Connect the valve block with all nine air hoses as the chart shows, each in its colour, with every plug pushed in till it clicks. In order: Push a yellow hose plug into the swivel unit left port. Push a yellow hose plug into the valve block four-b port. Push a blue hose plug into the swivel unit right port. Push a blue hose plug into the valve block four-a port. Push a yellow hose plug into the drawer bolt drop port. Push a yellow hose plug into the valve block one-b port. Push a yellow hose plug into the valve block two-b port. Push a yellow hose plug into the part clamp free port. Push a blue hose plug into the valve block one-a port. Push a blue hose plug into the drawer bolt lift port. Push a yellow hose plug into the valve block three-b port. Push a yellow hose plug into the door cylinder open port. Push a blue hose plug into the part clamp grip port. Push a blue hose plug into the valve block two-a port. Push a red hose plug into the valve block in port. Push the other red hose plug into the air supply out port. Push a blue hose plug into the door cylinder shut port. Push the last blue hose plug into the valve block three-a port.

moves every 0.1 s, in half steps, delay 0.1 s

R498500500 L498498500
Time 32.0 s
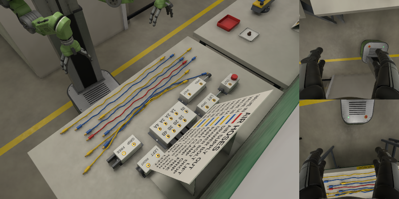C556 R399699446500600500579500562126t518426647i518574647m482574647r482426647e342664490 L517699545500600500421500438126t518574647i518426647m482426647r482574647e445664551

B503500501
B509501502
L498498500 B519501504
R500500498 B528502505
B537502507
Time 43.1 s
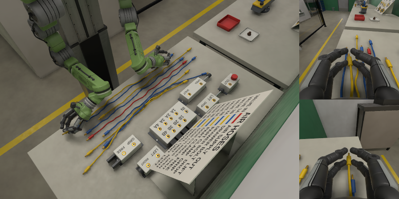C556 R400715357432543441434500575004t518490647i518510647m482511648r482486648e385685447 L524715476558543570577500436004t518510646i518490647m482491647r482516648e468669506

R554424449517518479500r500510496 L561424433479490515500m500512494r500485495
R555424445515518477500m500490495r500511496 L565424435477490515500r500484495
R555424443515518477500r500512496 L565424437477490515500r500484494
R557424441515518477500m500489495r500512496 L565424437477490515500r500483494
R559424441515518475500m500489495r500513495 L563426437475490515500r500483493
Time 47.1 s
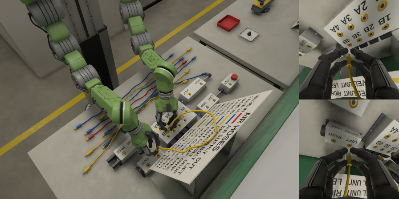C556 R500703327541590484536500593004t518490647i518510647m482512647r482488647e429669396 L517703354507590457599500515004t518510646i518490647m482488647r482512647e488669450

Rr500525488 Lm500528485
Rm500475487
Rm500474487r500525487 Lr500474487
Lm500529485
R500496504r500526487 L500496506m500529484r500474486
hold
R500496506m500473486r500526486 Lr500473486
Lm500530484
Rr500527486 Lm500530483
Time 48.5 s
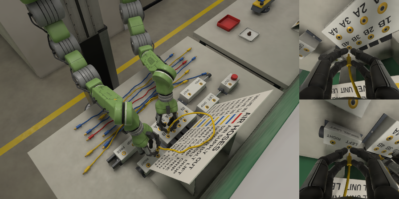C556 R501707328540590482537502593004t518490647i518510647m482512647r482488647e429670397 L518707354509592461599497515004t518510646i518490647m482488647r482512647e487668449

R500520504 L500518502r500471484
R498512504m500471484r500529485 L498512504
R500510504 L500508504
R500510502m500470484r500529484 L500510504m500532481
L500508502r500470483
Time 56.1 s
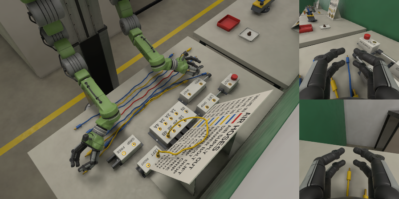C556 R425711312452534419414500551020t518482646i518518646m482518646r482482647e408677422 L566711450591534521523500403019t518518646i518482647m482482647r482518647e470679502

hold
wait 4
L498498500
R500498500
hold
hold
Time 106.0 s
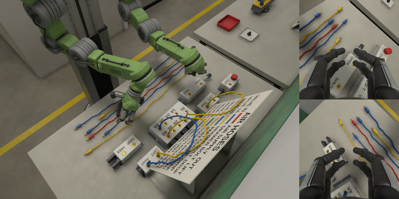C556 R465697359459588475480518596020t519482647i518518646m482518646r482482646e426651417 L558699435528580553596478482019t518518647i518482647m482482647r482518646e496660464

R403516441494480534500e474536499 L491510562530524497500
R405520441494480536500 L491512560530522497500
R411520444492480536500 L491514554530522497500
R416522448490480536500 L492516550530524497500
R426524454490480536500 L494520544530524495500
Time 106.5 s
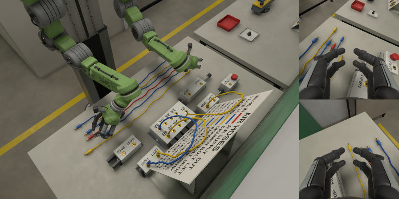C556 R440701344440571463459512590020t519482647i518518646m482518646r482482646e419658417 L557702451542564565589485457019t518518647i518482647m482482647r482518646e488667475

R434528459488478535500 L494522540530524495500
R447530467488478535500 L494526532528524493500
R459532474486478533500 L493528524528524493500
R473530483487480527500 L495524516524520493500
R484524491489484524500 L498520510520516495500
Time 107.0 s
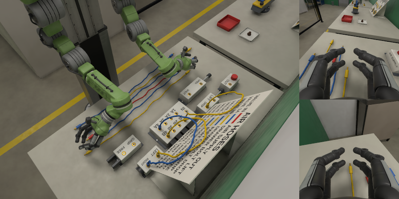C556 R425707334430548447441504581020t519482647i518518646m482518646r482482646e413667420 L556707460559544568577495437019t518518647i518482647m482482647r482518646e480675484

R494516498491488516500 L498514504512512497500
R498512500496492510500 L498510502508508496500
R498506502498496506500 L498506502504504498500
L498502502502502498500
hold
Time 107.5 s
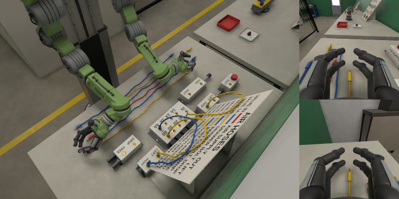C556 R423711332430535438434500575020t519482647i518518646m482518646r482482646e412671422 L556711461567534566571500429019t518518647i518482647m482482647r482518646e478678487

R500500502498500500500
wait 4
L498500502
hold
hold
hold
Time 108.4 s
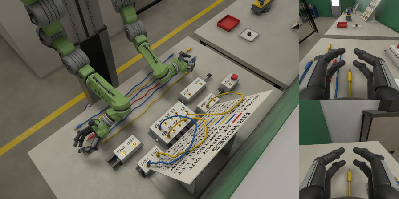C556 R423711332430534438434500575020t519482647i518518646m482518646r482482646e412671422 L556711461567534566570500429019t518518647i518482647m482482647r482518646e477678487

R512518511500502500500 L491520488
R523538519500504500500 L485540475
R523554517500506500500 L487556477
R514556511 L493560486
R506548506 L494552496
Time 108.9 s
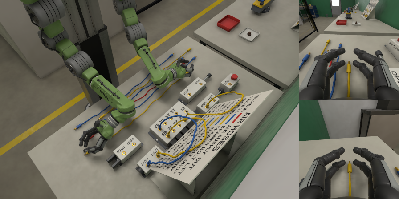C556 R426719335428534440436500577020t519482647i518518646m482518646r482482646e416672420 L553719457567533566570500429019t518518647i518482647m482482647r482518646e478679483

R500534504 L496534500
R498518504 L498518504
R498510502 L498510504
R500506502 L500508502
R500506500 L500506500
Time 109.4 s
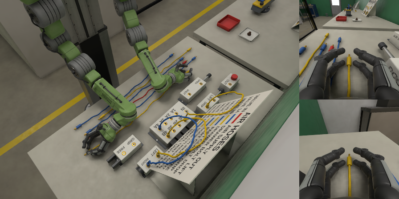C556 R427726335428534440436500577020t519482647i518518646m482518646r482482646e418675419 L553726457567534566570500429019t518518647i518482647m482482647r482518646e479681481

hold
R498502502
hold
Rt500505500i500495500m500495500r500504500 Lt500495500i500505500m500505500r500495500
hold
Rt500506500 Lt500495500i500505500
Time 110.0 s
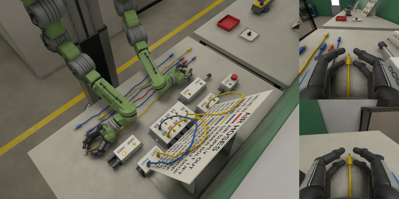C556 R427726335428534440436500577016t519484647i518516647m482518647r482483646e418675419 L553727456567534566570500429016t518516647i518484647m482482647r482516647e479681481

Rt500506500i500495500m500494500r500504500 Lt500495500i500505500m500506500r500495500
Rt500505500i500495500m500494500r500504500 Lt500495500i500505500m500507499r500495500
Rt500505499i500495500m500494499r500504500 Lt500495500i500505500m500507499r500495500
Rt500505500i500495500m500498499r500500501 Lt500495500i500506500m500503499r500500499
Ri500495500r500499500 Lt500495500i500505500
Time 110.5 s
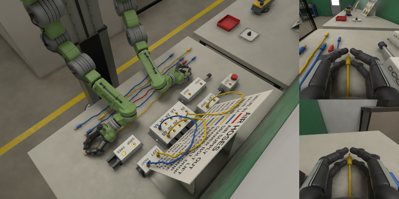C556 R427726335428534440436500577001t519492646i518509647m482515648r482487647e418675418 L553727456567534566570500429001t518508647i518491647m482484648r482511647e479681481

Rt500497500i500501500m500494499r500504500 Lt500497500
Rm500493499 Lt500500499i500501500m500504499r500499500
Rm500492498r500505499 Lt500503499i500498499m500506499r500498500
Rm500491498 Lt500504499i500497499
Ri500501500m500491497r500505498 Lm500507499r500497500
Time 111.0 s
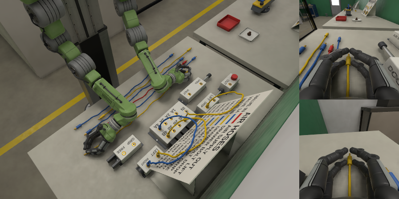C556 R427726335428534440436500577003t519490646i518509647m482514648r482488648e418675418 L553727456567534566570500429000t518508647i518492647m482484648r482512647e479681481

Rm500490497r500506498 Lm500508498r500497500
Rm500489497 Lm500509498r500496500
Rm500489496r500507498 Lm500510497
Rm500488496r500507497 Lm500510497r500496499
Rr500508497 Lm500511497
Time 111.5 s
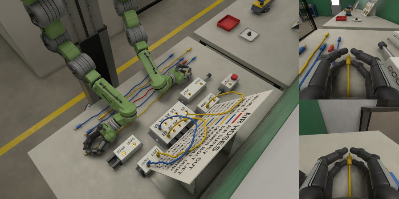C556 R427726335428534440436500577004t519490646i518510647m482513648r482488648e418675418 L553727456567534566570500429004t518510646i518490647m482486648r482512648e479681481

Rm500487495 Lm500511496r500495498
R500498500r500509497 L502498500m500512496r500494498
R506484498m500486494 L506486492m500513495
R514464495502504496500m500486494r500510496 L513464481498496502500r500493497
R523436489507510488500m500486494 L520436467490488510500m500512495
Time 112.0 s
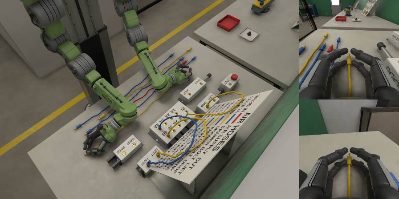C556 R428725335428534440436500577004t519490646i518510647m482512648r482487648e418674418 L554725455567534566570500429004t518510646i518490647m482488648r482514648e480681480

R525420483513518483500m500486494r500511495 L526420461481478515500m500512495r500491496
R527414481515520479500m500486494r500512495 L530414457477472517500r500490496
R527418479515522477500m500485494 L532418461479470517500m500512495r500489496
R525422477515522477500r500513495 L534420464477470515500r500488496
R521422475515522477500r500514494 L536422466475472513500m500513494r500488495
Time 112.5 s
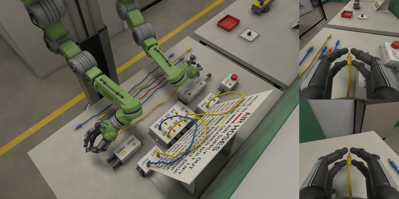C556 R435706330427553456449501586004t519490646i518510647m482512647r482487647e424664412 L561706445547552571584500445004t518510646i518490647m482489647r482514648e490668468

R519424475513520477500m500485493 L536426468475472513500r500487495
R519426477511520475500r500515494 L533426470473472513500r500486494
R519428477509522474500m500484493 L531428469473472511500m500513494
R519430477509522474500r500516494 L531430469474472509500r500485494
R521434477509520474500r500516493 L531434469474472507500m500514494r500485494
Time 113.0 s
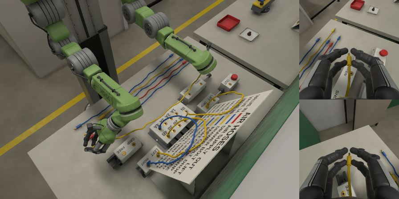C556 R440688324434571476466501594004t519490646i518510647m482512647r482487647e430648399 L569688436523571567595500468004t518510646i518490647m482488647r482513647e505646456

R519438479509520472500m500483492r500517493e514446449 L531436471472470507500r500484494
R519440481507522472500e512452451 L527438471472470505500m500515493
R519440479505522472500r500518493 L525440473472472503500r500483493
R519444481503520472500r500519492 L525444473470472501500r500483493
R519448483503520472500m500482492 L523448475470472501500m500516493r500482493
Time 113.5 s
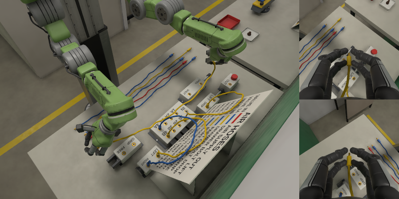C556 R446673318450586492484500599004t519490646i518510647m482512647r482487647e433633387 L576673427504586552600500493004t518510646i518490647m482488647r482513647e519624451

R517452485503520472500r500519492 L521450473472472499500
R517454485501522472500r500520491 L517454471472472497500m500517492r500482492
R519460487501522472500m500482491 L510460466472472497500
R520464491499520474500m500481491r500521491 L502464462472470495500m500518492r500481492
R520470495499520474500 L492468456472470493500
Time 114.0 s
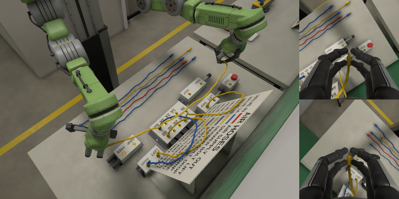C556 R452662314471596501503500600004t519490646i518510647m482512647r482487647e431620379 L581662418495595529598500519004t518510646i518490647m482487647r482512647e527613451

R520472497497522472500 L484472451472472491500r500481492
R520478499497522472500r500522490 L475478445472472491500m500519491r500481491
R522484503495522472500m500480490 L467486440474470491500m500520491
R522492507493520474500e494516498 L459492438475470489500r500480491e476542489
R522500509493520474500m500479490r500523490 L453498434477472487500m500520490
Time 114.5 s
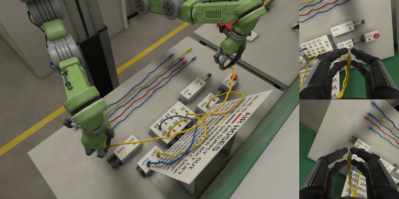C556 R459657313495600501522500598004t519490646i518510647m482512647r482488647e428619377 L576657402498600506590499544004t518510646i518490647m482487647r482512647e525617450

R523506513493522474500r500523489e494526502 L445506429477472487500m500521490e461554482
R521514517491522474500e494514508 L437514427477470487500e453556482
R519524521491522476500m500478489r500524489 L431524427479470485500m500522490r500479491
R515534525489520475500e489538520 L425532428481472483500m500522489r500479490e443570477
R513542527489520477500r500524488 L423542432481474483500
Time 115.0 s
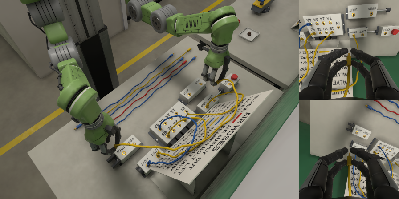C556 R465661316516599493540500592004t519490646i518510647m482512647r482488647e424627383 L561661382512599488576499565004t518510646i518490647m482488647r482512647e514631447

R511550529489518479500m500477489 L423550438483474485500m500523489r500478490
R504560532491518482500r500525488 L424560446485476485500
R502566532491516484500m500477488 L426568452487478485500r500478489
R496576534493514486500m500476488r500525487 L430578463489480487500m500524488
R492584536493512488500 L433582473490482490500r500477489
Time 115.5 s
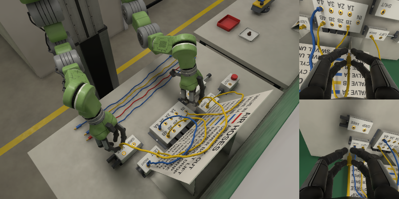C556 R468676322529594481553500584004t519490646i518510647m482512647r482488647e417646396 L542676367528594479560499580004t518510646i518490647m482488647r482512647e498650443

R488590537492512490500r500526487 L439590485492484490500
R484590537494510492500m500475487 L446590495494486492500m500525488
R485578531496506494500r500526486 L458580506496490494500
R487562523498504496500 L472562509496494496500m500526487r500476488
R489544516r500527486 L484544509
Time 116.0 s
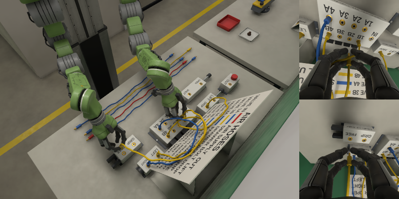C556 R465697330535590474560500580004t519490646i518510647m482512647r482488647e410665411 L529697364538590479550499587004t518510646i518490647m482488647r482512647e485666447

R492528510m500474486 L492528510
R496512506 L496514508m500527486r500476488
R498506506 L498508506
Rm500473486r500528485 Lr500475488
Re509556484 Lm500528486
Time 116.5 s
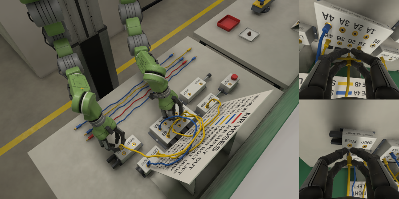C556 R463703332535590474561500579004t519490646i518510647m482512647r482488647e408668414 L527703365538590478550500587004t518510646i518490647m482488647r482511647e483670450

Rm500473485
Rm500472485 Lm500528485
Lm500529485
Rr500529484 Lr500474487
R502498504 Lm500529484
Rm500471484e509554484 Lm500530484
R502496504
Rr500530483e509552484 Lr500473487
Re509552484
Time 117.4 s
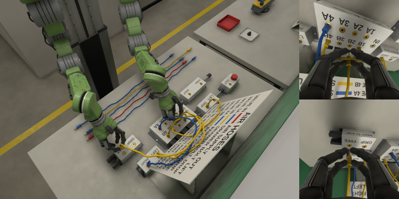C556 R463703332535590474561500579004t519490646i518510647m482512647r482488647e408668414 L527703365538590479550500587004t518510646i518490647m482488647r482511647e483670450

Rm500470483 Lm500531483
Lr500473486
R500500504r500531483e498492502 Le500490502
R502518502498500502500 L504518502m500532482r500472486
R506544502496500504500m500469483r500531482 L508544502
R508550502m500469482 L510554504r500472485
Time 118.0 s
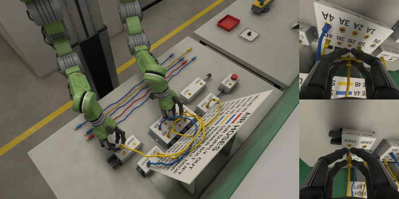C556 R463704332534590473561500579004t519490646i518510647m482512647r482488647e408668415 L527703365538590478550500587004t518510646i518490647m482488647r482511647e483669450

R506536502 L506540504
R502520502498500500500r500532482 L504526504m500533481
R500516502m500468482 L502520506r500472485
R500512504r500532481 L504516506m500534481
R500510504m500468481 L504518506m500534480
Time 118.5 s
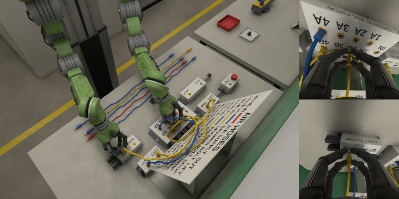C556 R464713332533590472561502579004t519490646i518510647m482512647r482488647e408671416 L528712365539590478550500587004t518510646i518490647m482488647r482511647e483671451

R500506504 L504514506
Rm500467481r500533481 Lm500535480
R502504502 Lr500471485
Lm500535479r500471484
Rm500467480
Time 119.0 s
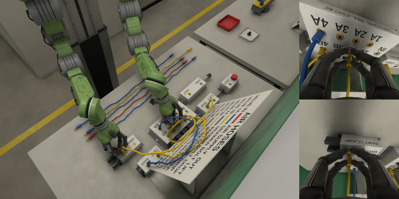C556 R464714332533590472561503579004t519490646i518510647m482512647r482488647e407671416 L528713365539589478550500587004t518510646i518490647m482488647r482511647e483672452

Rr500533480
Rm500466480r500534480
hold
hold
Lr500470484
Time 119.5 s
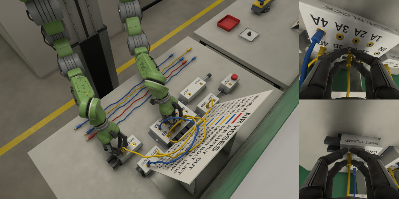C556 R464714332533590472561503579004t519490646i518510647m482512647r482488647e407671416 L528713365539589478550500587004t518510646i518490647m482488647r482511647e483672452

Rm500465479 Lm500536479
hold
Rr500535479
hold
L502508504r500470483
L504494504m500536478
L504476502
L506450498500498500500r500469483
